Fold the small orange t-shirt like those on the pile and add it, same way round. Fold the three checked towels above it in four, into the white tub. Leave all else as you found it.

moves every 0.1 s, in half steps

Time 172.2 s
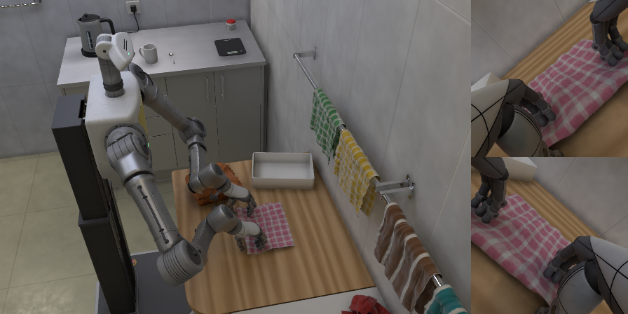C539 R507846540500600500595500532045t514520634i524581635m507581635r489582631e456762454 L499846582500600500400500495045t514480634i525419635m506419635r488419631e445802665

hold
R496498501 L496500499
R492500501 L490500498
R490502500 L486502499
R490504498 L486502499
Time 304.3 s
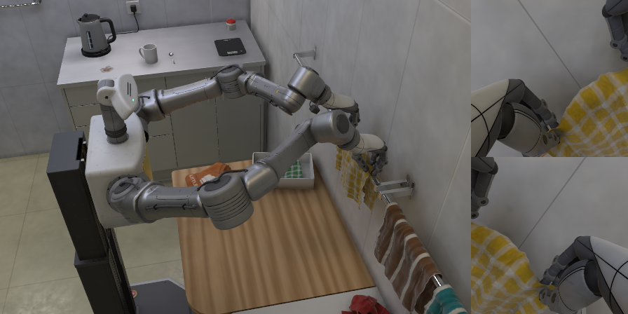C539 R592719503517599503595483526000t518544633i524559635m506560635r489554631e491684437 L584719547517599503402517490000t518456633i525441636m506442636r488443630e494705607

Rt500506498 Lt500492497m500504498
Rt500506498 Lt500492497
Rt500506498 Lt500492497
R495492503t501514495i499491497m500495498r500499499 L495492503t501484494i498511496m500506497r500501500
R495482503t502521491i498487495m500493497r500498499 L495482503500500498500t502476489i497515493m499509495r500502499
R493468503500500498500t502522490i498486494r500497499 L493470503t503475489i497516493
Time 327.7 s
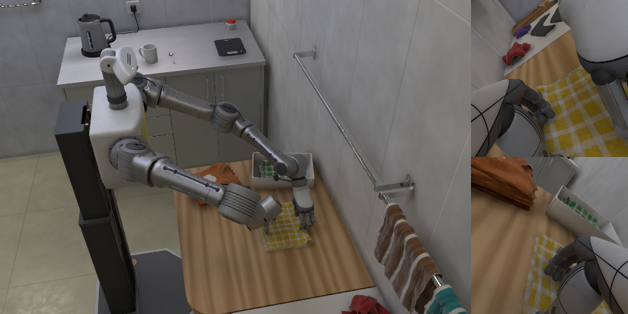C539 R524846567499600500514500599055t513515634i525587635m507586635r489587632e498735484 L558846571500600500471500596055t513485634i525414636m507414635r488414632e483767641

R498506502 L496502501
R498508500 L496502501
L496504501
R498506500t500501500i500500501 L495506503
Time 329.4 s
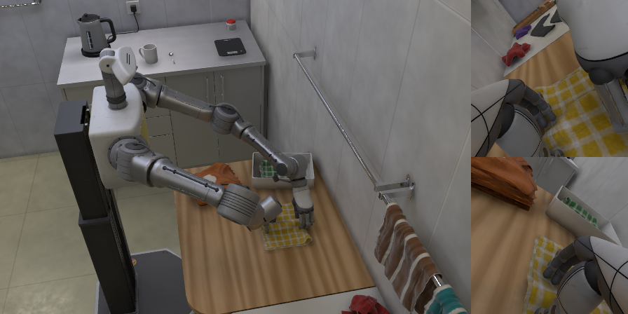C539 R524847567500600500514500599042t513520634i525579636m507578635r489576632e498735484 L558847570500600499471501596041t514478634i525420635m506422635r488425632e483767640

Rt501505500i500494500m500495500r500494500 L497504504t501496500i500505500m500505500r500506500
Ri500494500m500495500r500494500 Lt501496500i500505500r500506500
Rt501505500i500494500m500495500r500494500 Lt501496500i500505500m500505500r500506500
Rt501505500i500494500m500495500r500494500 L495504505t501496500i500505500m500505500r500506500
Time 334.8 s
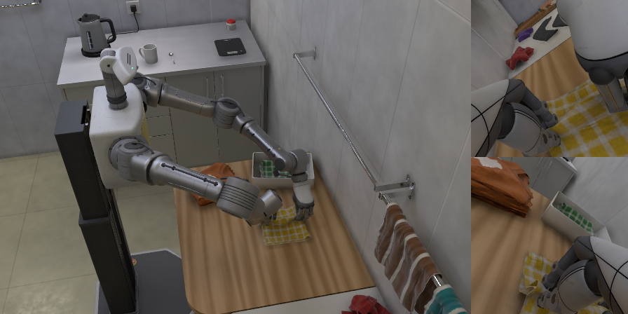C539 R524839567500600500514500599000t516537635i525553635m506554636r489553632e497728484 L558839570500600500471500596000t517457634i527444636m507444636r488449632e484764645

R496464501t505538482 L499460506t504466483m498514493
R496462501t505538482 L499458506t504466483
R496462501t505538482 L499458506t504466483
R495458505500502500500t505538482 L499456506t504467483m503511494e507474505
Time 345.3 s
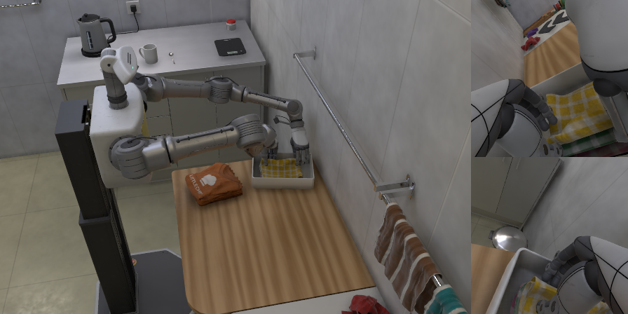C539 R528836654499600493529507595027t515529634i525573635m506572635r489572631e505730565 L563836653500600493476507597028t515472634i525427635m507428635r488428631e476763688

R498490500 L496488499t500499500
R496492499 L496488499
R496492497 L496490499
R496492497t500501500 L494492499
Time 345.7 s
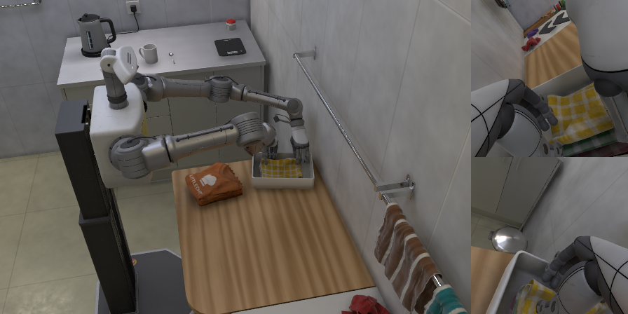C539 R528834655499600493529507595026t515529634i525572636m506572635r489572631e505728565 L563834654500600493476507597026t515471634i525429635m507428635r488428631e476762689

R498492498 L494490499
R496492497 L496490497
R496490497 L496490497
R496490497 L496490497
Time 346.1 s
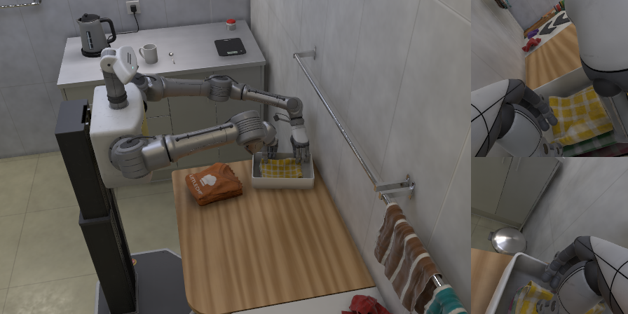C539 R528833655499600493529507595025t515530634i525572636m506572635r489572631e505727565 L562833654500600493476507597026t515471634i525429635m507428635r488428631e475761689

R496492497 L496488497
R496492497 L496488499
hold
hold
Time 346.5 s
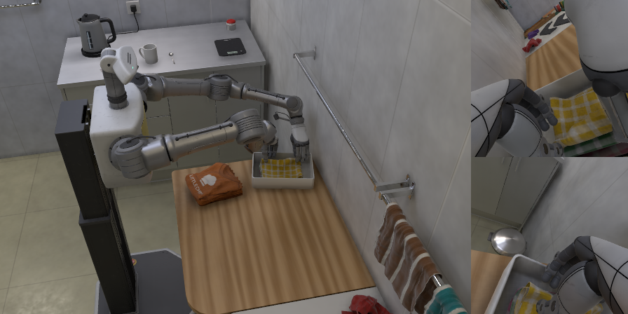C539 R529832655499600493529507595025t515530634i525572636m506572635r489572631e505726565 L562831654500600493476506597026t515471634i525429635m507428635r488428631e475761690

hold
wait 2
R495498493 L497498493
L496498491
Le511494486
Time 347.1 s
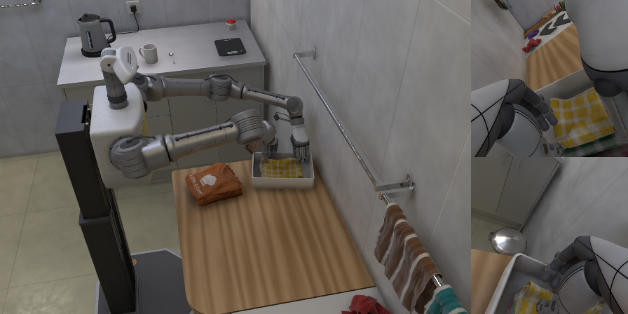C539 R528832654500600493529507595025t515530634i525572636m506572635r489572631e505726565 L563832653500600493476507597026t515471634i525429635m507428635r488428631e475761690

L496496497
R496500497
hold
R496496497 L494494497
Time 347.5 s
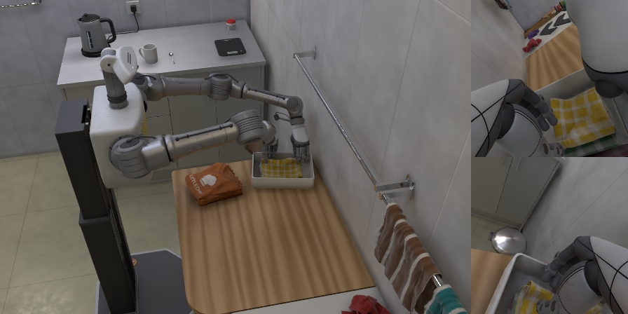C539 R528832654499600493529507595025t515530634i525572636m506572635r489572631e505726565 L563832653500600493476507597026t515471634i525429635m507428635r488428631e476760690

R497490495e494484513 L494490497
R497484495e494480513 L496484497
R497480495 L496478497500500502500
R496474497 L496474497
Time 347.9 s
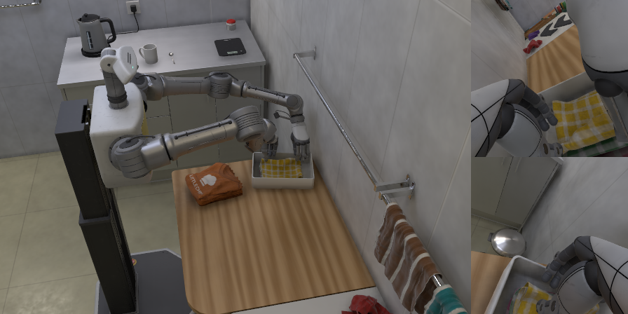C539 R528829654500600493529507595025t515530634i525572636m506572635r489572631e505723565 L562828653499600493476506597026t515471634i525429635m507428635r488428631e476758691

R497472495 L496472497
R495470493 L499470496
R493468493 L499468494
R494472491 L498468491
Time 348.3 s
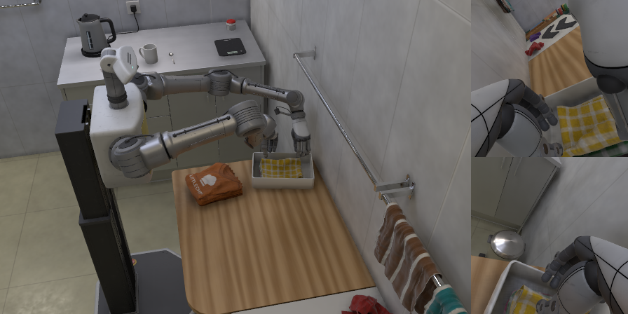C539 R528823654500600493529507595025t515530634i525572636m506572635r489572631e504717565 L563823653499600493475506597026t515471634i525429635m507428635r488428631e476756692

R494476489502500498500 L498472489502500500500
R494480491 L500478490
R494486489 L499484492
R495490493 L499490494
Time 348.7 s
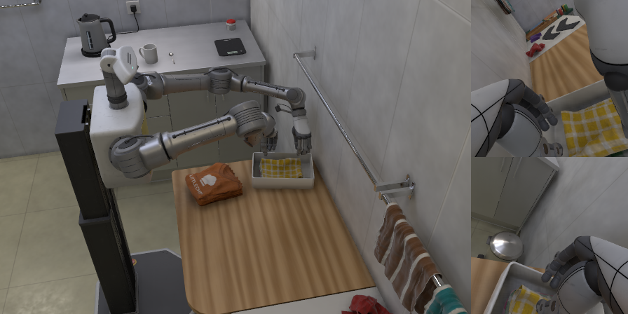C539 R528819652500600494529505595025t515530634i525572636m506572635r489572631e505715561 L563819651499600494476506597026t515471634i525429635m507428635r488428631e476754693

L496494497
hold
hold
Rt500499500i500499500r500499500 Lm500501500
R498500498t500503500i500496500m500496500r500496500 L494498497502500498500t501497500i500503500m500504500r500503500
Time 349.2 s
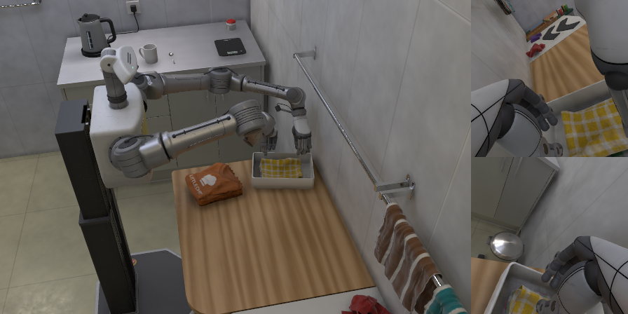C539 R527819652500600494529506595025t515530634i525572636m506572635r489572631e505714561 L563819651499600494475506597026t515471634i525429635m507428635r488428631e476753693

Rt501504500i500494500m500495500r500495500 L492500497t501495500i500504500m500505500r500504500
R499502496i500494500m500495500r500495500 L491502496i500504500m500505500r500504500
R499504496t500503501i500494500m500495500r500495500 L488502498t501496500i500504500m500505500r500504500
R501506496502500500500t500503501i500494500m500495500r500495500 L486504497t501496500i500504500m500505500r500504500
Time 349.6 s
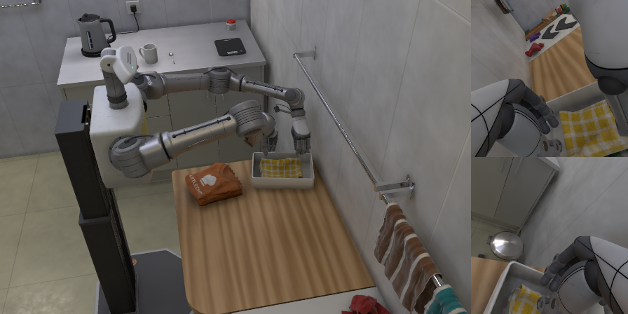C539 R528820652500600494529506595016t516534634i525566636m506566635r489567631e505715561 L562819651500600495476505597017t516466634i525433635m507433636r488432631e475754695

R501506496t501504500i500494500m500495500r500495500 L484506497i500504500m500506500r500504500
R501506494t501506500i500494500m500495500r500495500 L483506495t501496500i500505500m500506500r500504500
R501504496t501506500i500494500m500495500r500495500 L485504495i500505500m500506500r500504500
R501506496t501505500m500495500r500494500 L484504497t501496500i500505500m500506499r500504500
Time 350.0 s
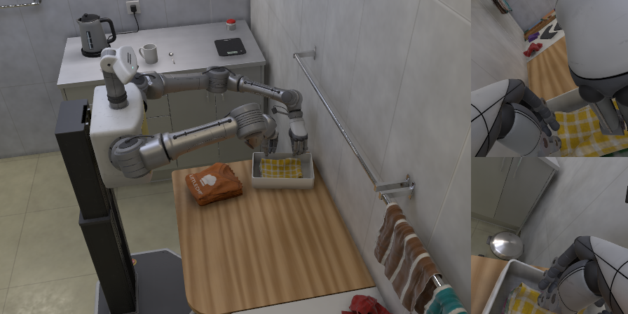C539 R528821652500600495529505596002t517540635i525558636m506559635r489560632e505717560 L559821651500600495476505597005t517461634i525439635m507441636r488438631e473755697

R499506496t501506500i500497499m500495500 L484504497t501497500i500505500r500505500
R499506494t500504499i499497499m500499500 L485506495t501496500i500505500m500502500r500505500
R501506494t501514495i498492497m500497498 L485506495t501497500r500504500e495498503
R501506496t503524489i497486494m500494496 L487504495500500498500t501497500e497498504
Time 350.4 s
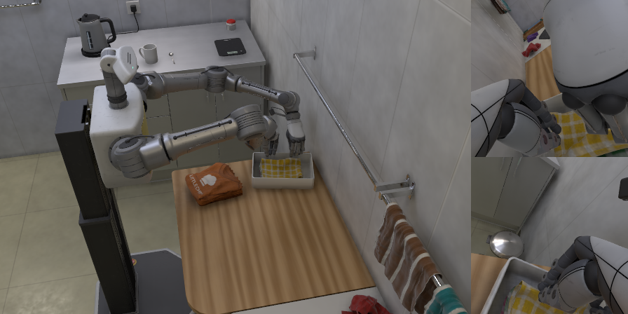C539 R529823651500600495529505596000t517544635i525555636m506556635r489555632e506718560 L557823650500600495476505597000t517457634i525444636m507445635r488443631e471755700

R499504496t502518493i498489495m500495497 L488502498t500497499i499503499m500501499
R499502496t500507498i499494498m500499500 L489502496t501487495i498508497m499504498
Rt500500499i499498499m500501501 L492500497t503476489i497515493m499507496
Rt500500499i499498499 Lt502483494i498510496m499505498
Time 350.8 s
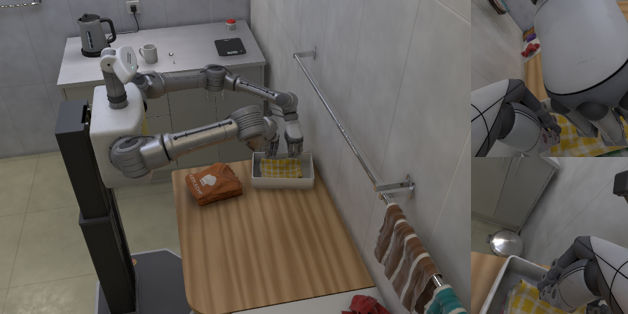C539 R530824651500600495529505596000t518546634i526555636m507555635r489555632e506719560 L555824650500600495476505597000t518454633i526446635m506447634r488444631e470755702

L496498497t500493498i498505498m500501500
Lt500501500i497500500m500499501
hold
Li499502499
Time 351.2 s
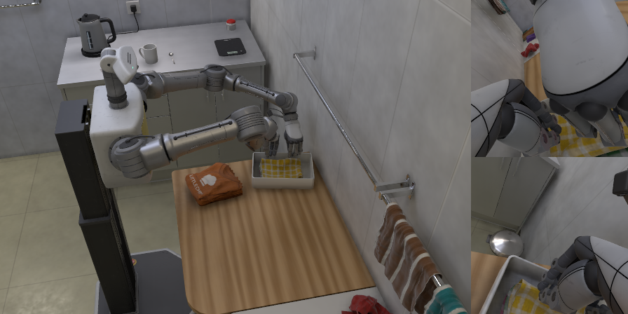C539 R530824651500600495529505596000t518545633i525555635m507555635r489555632e506719560 L555824650500600495476505597000t518455634i525445636m506447635r488444631e470755702

hold
L498498500
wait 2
L498498498
hold
R496500497
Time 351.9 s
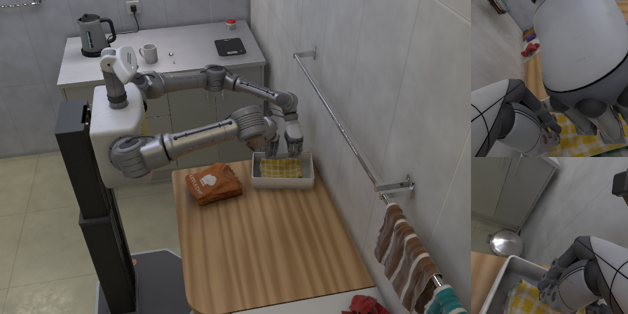C539 R530824651500600495529505596000t518545633i525555635m507555635r489555632e506719560 L555824651500600495476505597000t518456633i525445635m506447635r488444631e470755702

hold
R496502497 L496500497
R496506497 L496504497
R496510497t500503500 L498508498
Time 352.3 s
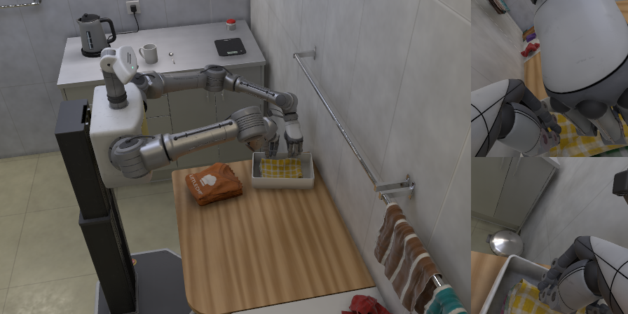C539 R529825651500600495529505596000t518545633i525555635m507555635r489555632e506720560 L555825651500600495476505597000t518456633i525445635m506447635r488444631e470756702

R498514500 L498512500
R498516500500498502500 L498514500
R496516499i499497499 L498516500
R496514499 L496516499
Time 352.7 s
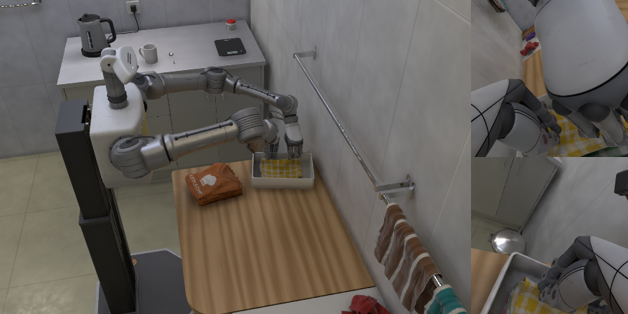C539 R529828652499600495528506596000t518545634i525556636m507555635r489555632e506722562 L555827651500600495476505597000t518456633i525445635m506447635r488444631e470758701

R496516499 L496516499502500500500t500497500i499503499
R498518500 L498514500
R496518499 L498514502
R496516499 L498516502500500500500
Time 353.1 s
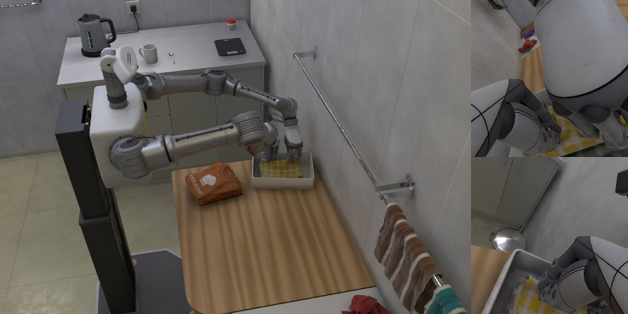C539 R529832652499600494528506596000t518545634i525556636m507555635r489555632e506726562 L555832651500600495476504597000t518455634i525444636m506446635r488444631e470760700

R498516502t501508497i498491497m500498499r500496500 L498516502
R498518502t502521491i496485494m499495497 L498514502t501492497i499507498m500503499r500504500
R498516502t504531484i495479490m499491495 L497514504t502480492i497514495m500506497
R498512502t504531484i495479490 L498514502t504470484i495520491m500510495
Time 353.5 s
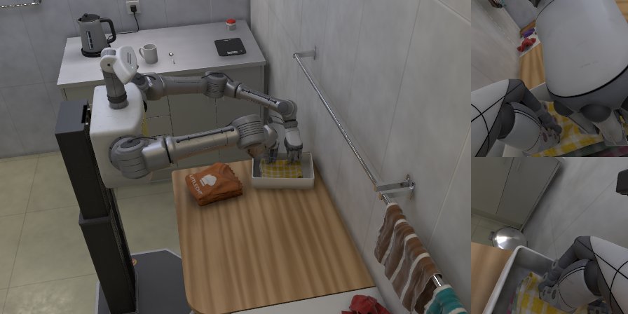C539 R529836653499600495528506596000t518547633i524555636m506553634r489552632e506730563 L555835652500600495476505597000t518454634i526445636m506448635r488447631e470762698

R496510499t503530485i496478490 L496510501t504470484
R496508499t503528485m500495497 L496506499t503471485i494520491
Rt503528485 L498502500t503472485
Rt503527485 Lt503472485i494521490
